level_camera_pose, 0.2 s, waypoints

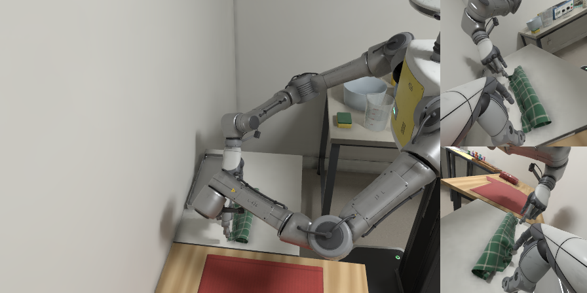R 19 996 1117, 14 99 -2, -30 2 -95, 40, tips 12 12 134, 16 90 135, 7 47 80, -11 43 71. L -20 996 922, 14 99 -2, -8 -1 -100, 40, tips 12 -12 134, 16 -89 135, 7 -47 80, -11 -43 71. Base. Camera 1828, -3 59 81, 100 5 0
R505749529514599498470502405040t500500500i500500500m500500500r500500500 L495749480514599498492499400040t500500500i500500500m500500500r500500500 B500500500

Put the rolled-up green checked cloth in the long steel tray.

R507747529511599497446503416041t500499500 L497747480511599500517498402041m499500500 B500500501
